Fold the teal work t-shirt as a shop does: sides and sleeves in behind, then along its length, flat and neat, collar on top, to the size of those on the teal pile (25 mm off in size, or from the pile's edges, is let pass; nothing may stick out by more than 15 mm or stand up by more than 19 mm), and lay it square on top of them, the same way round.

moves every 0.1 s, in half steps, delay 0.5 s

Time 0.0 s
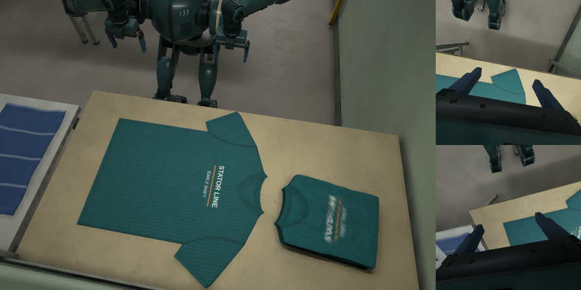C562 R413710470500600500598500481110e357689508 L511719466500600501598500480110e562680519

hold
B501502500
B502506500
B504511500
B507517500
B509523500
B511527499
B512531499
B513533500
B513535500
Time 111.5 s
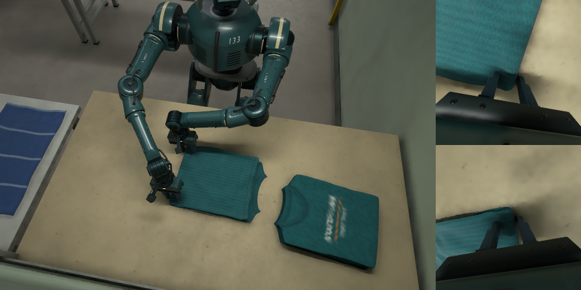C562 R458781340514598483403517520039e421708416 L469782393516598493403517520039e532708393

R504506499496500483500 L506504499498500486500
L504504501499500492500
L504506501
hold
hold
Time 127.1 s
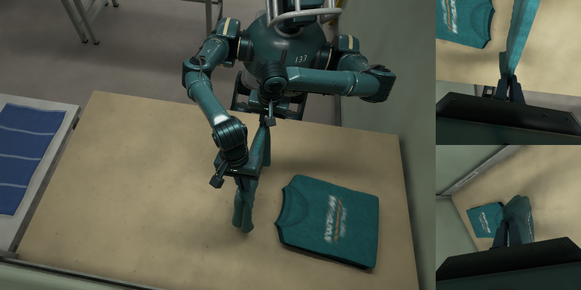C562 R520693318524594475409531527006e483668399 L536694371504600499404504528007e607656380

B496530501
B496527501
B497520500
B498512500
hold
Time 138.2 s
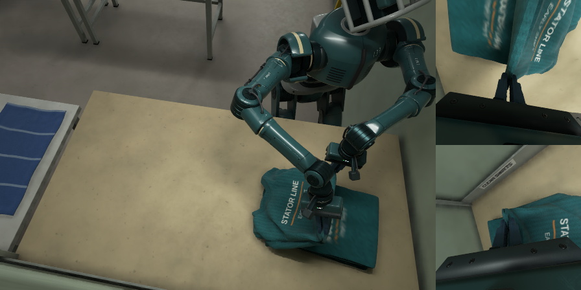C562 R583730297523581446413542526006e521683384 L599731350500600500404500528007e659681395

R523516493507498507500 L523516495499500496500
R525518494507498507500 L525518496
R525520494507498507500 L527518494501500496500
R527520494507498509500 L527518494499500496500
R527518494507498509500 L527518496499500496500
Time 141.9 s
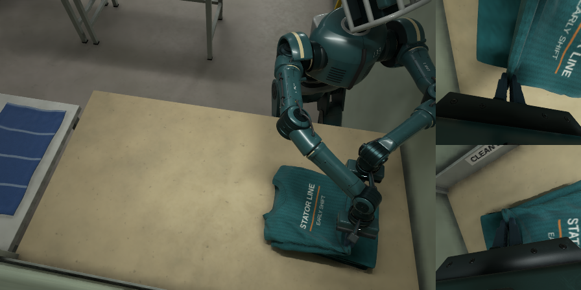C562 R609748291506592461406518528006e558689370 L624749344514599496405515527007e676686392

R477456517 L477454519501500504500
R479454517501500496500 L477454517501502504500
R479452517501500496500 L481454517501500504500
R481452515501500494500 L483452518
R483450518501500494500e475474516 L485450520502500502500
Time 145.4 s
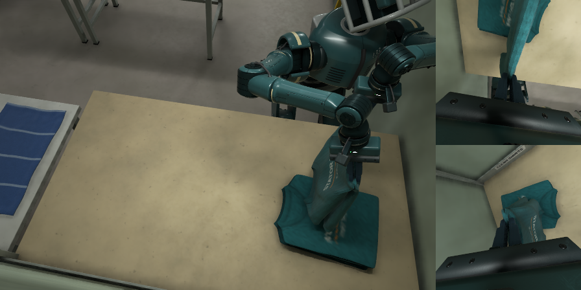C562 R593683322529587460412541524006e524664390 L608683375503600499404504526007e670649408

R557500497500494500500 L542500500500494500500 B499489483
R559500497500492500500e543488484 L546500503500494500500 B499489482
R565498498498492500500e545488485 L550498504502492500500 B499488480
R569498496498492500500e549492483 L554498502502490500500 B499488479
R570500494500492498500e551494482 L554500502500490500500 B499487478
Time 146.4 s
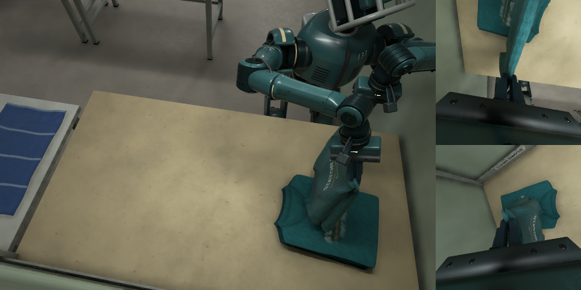C562 R593683322529587460412540524006e524660391 L608684375503600499403503526007e674649402

R575498497498490500500 L558498503500492500500 B499486477
R573498497498492498500 L556500503500492500500 B499486477
R569500496498492498500 L554500502500492500500 B499487478
R569500496500492500500 L552500502500492500500 B499488478
R567500496500492500500 L550498504502492500500 B499488479
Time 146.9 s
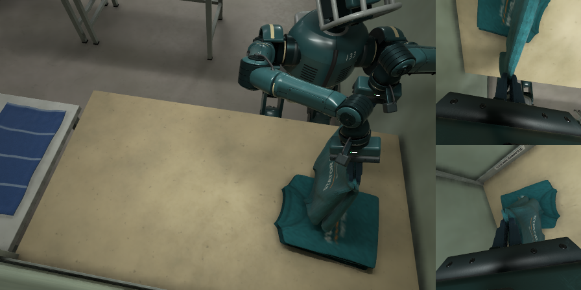C562 R593683322529587460412540524006e525659393 L608684375503600499404503526007e675650398

R561498497498492500500 L548498503502492500500e538502518 B500488481
R555498496498494500500 L544500503500492498500 B500489483
R549500497498494500500 L540500502500494498500 B499491484
R547500497498494500500 L536498501500494500500 B499492486
R541498496498496500500 L530498501 B500492487
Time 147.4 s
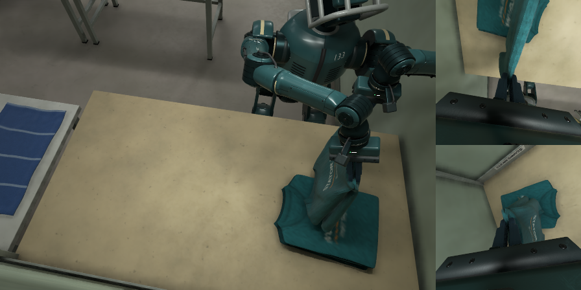C562 R593683322529587460412540525006e529660396 L608684375503600499404503527007e675652395

R533500497500496500500 L526500500500496500500 B500493489
R527500498 L520500501 B499495491
R522500499500498500500 L516498502500498500500 B499497494
R514498500 L512498502 B500498496
R507500497 L506500499502498500500
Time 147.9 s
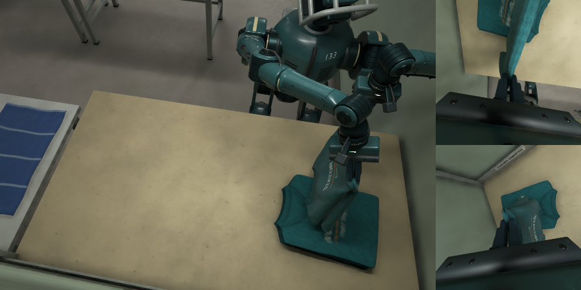C562 R593682322529587460412541524006e533661400 L608683375503600499404503526007e674654394

hold
hold
hold
hold
R500500500
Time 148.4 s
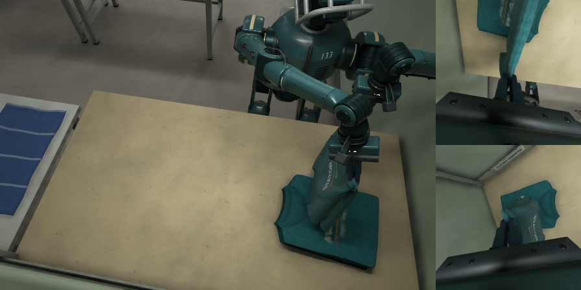C562 R592682322529587460412540525006e538663403 L608683375503600499404504527007e673655394

L500500500
hold
hold
hold
hold
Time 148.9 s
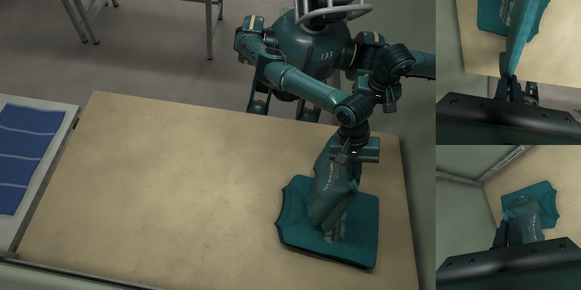C562 R593683322529587460412540525006e539663403 L608684375503600500404503526007e673655394

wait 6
B500498500
B500494500
B500490500
B499486500
B499482500
B499478500
B499474499
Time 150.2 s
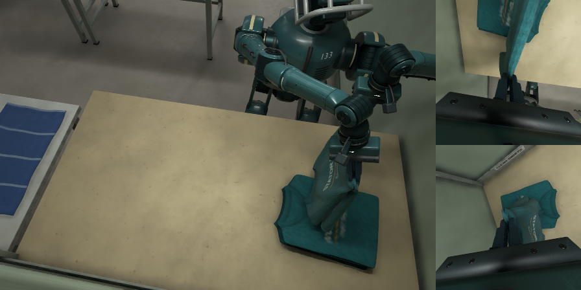C562 R593683322528587460412540525006e538663403 L608684375503600500404503526007e673655394

B499471499
B499469500
B499467500
B499466500
B499464499
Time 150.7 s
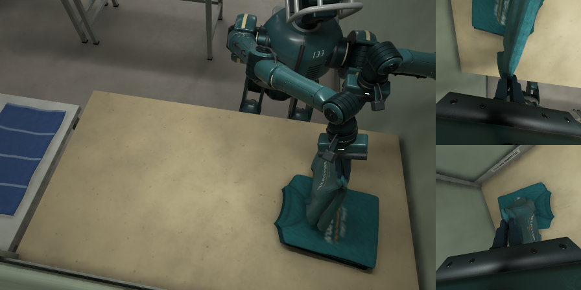C562 R585683324528587460412540525006e530663405 L600684377503600500404503526007e665655396

B499463499
B499462499
B498462500
B498463500
B499464500
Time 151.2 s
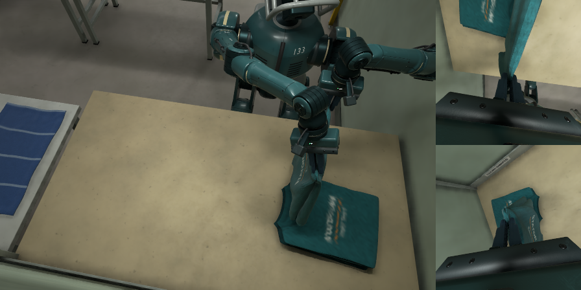C562 R567683328528587460412540525006e513663409 L582684381503600500404503527007e648655399

B499465499
B499467499
B499470500
B499472500
B499475500
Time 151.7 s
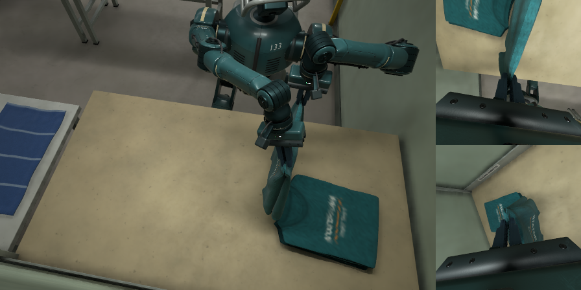C562 R547683333528587460412540525006e493663414 L562684386503600500404503527007e628655404

B499479500
B499483500
B500486499
B500490499
B500494500
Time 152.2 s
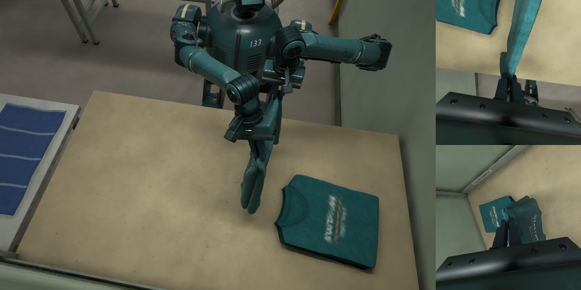C562 R530683337528587460412540525006e476663418 L545684390503600500404503527007e611655408

hold
hold
hold
hold
hold
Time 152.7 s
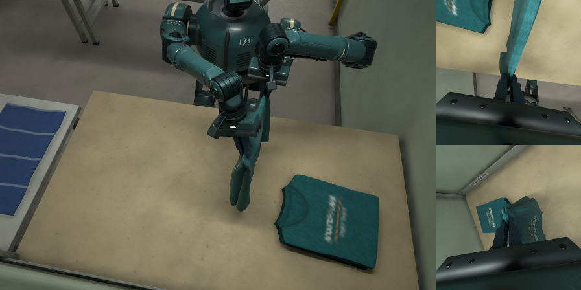C562 R520683339528587460412540525006e467663420 L536684392504600500404503527007e602655410

R500508500 L500508500
R498518498500500502500 L498518498502500500500e503498505
R497530493502498502500 L497530495e505494507
R495538493504498503500 L497536495502500500500e504502501
R493544493503498505500 L495544495502500498500e501512492
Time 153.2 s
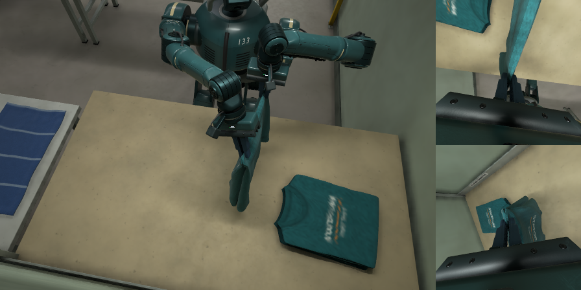C562 R520683339528587460412540525006e467663420 L536684392503600500404503527007e601655410

R491548495505498505500 L490550497e498514488
R488548496505498505500 L488550500502500500500
R488548500505498505500 L488546502
R485544504503498505500 L483544504502500500500
R481544505505500507500 L479542507502500500500
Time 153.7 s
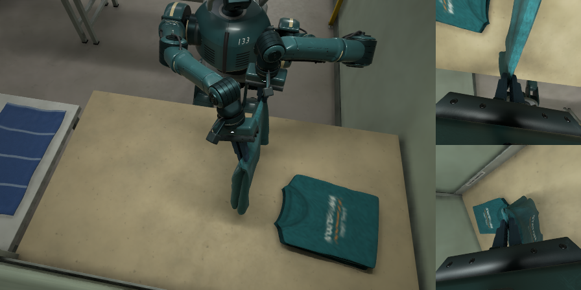C562 R520689338527588461411538525006e465665419 L535689391503600501404503527007e602655411

R473540506505500507500 L473540506502500502500
R471540508505498505500 L471540508
R466538509505498505500 L466538509
R462538510505500505500 L462538510500500502500
R460536512505500505500 L460538512
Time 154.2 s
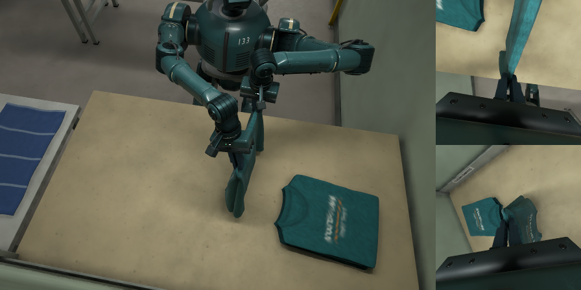C562 R517702338524591466409533525006e460670416 L532703391504600502404504527007e601659407

R458538512505500505500 L460536512502500502500
R456538511505498505500 L458536512
R456536511505498505500 L456536511500500502500
R458536512505500507500 L456536511
R460536512505500507500 L460536512501500504500
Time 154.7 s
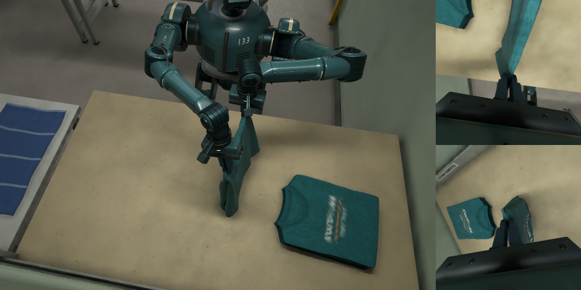C562 R508713340519594470407527526006e451673415 L523714393503600503404503527007e595661402

R460536510505498505500 L462538510
R462536510505498505500 L462538510
R462538510505500505500 L462536510
R464538509505500505500 L464536511498500502500
R464538509503500505500 L464538509
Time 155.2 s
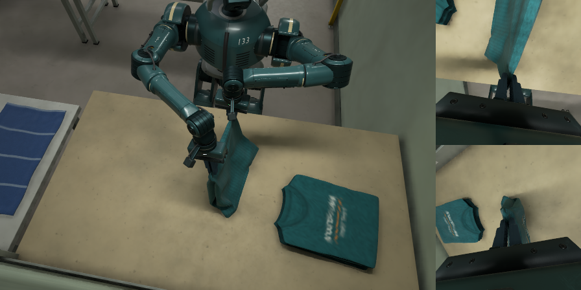C562 R496723343515596475406521526006e440676415 L511724396503600503404502526007e585663398

R464538509503500507500 L464538509
R464538511503500507500 L464538509
R466538511503500505500 L464538511498502502500
R464536511503500505500 L466538511
R464536511503500505500 L464536511
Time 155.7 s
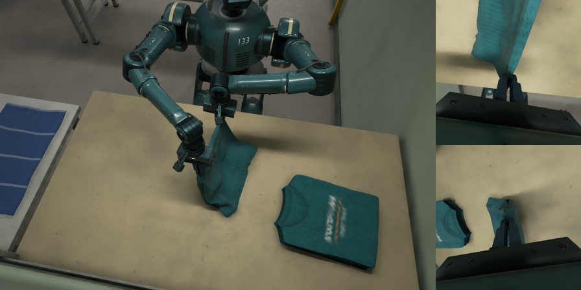C562 R486733346511597480405516526006e433679416 L501734399501600503403500526007e574667394

R464538509503500505500 L464536509
R464538509503500505500 L464536511498500502500
R464536511503500505500 L464536511
R462536512503500507500 L462536510
R462536510503500507500 L462536508
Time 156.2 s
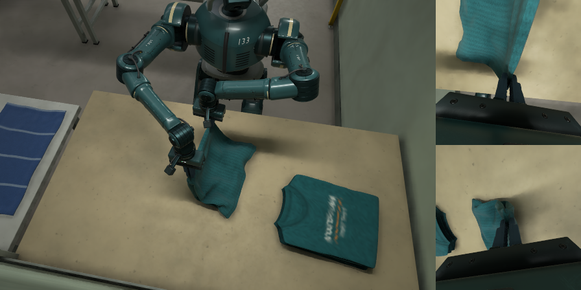C562 R476743349506598483404511526006e426683417 L491745402501600502404500527007e563671392

R464536511503500505500 L462536510498500502500
R462536510 L462536510
R460534510499500504500 L462534510498500502500
R460534510 L462534512498500502500
R462534512 L462534512
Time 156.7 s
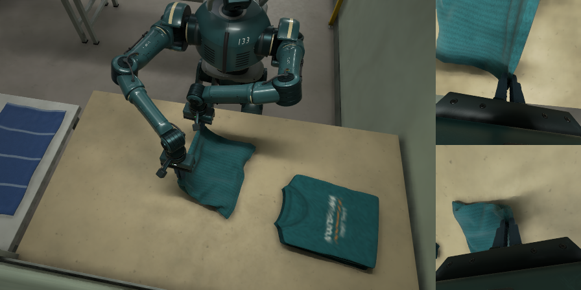C562 R466754351502599486404506527006e421687419 L481755405501600501404500527007e551677392

R462534512501500504500 L460534510498500502500
R462532510 L460532510498500502500
R460530510e479506515 L460530512498500502500
R458530512e477506517 L460528512496500499500
R462526510498500498500 L462526510
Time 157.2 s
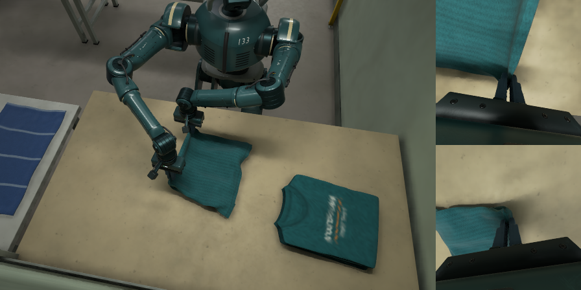C562 R456763354499599486404502527006e415691422 L471764408500600499404500526007e539683394

R466522511 L466520509498500498500
R474516508498500498500 L475516506
R483510504498500498500 L483510505500500498500
R492506501 Le491512505
hold
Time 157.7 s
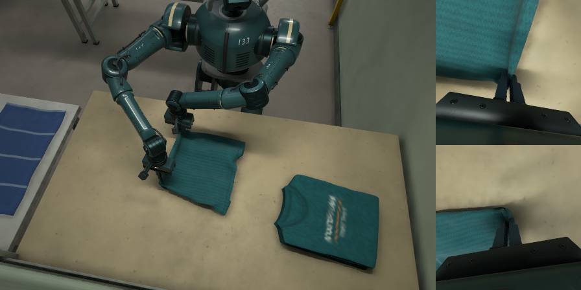C562 R445772357497599487404501527006e409694426 L460773411500600497404501526007e528690398

L500500500
R500498500
hold
hold
R506494499 L506494499
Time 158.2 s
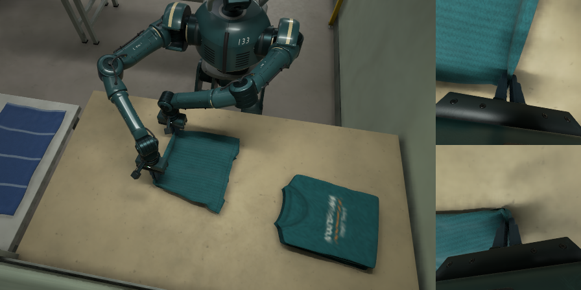C562 R439776359500599486404504527006e405696429 L454777412503600496404504526007e521694402

R513488496 L513488496
R521480493 L521480493
R528472492 L528474492
R534466489502500500500 L534468491502500502500
R538464490 L538464490
R540462488 L540462490502500500500
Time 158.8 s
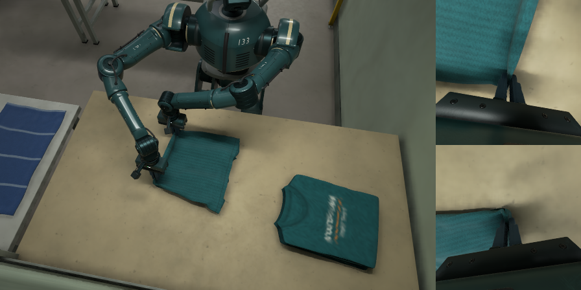C562 R439776359500599486404503527006e405696429 L454777412503600496404503526007e522694402

R540460488500500498500 L540462490504500501500
R538462488 L540462490
R538462488 L538460490
R540462490 L538462490502500500500
R540460490 L540462490504500501500
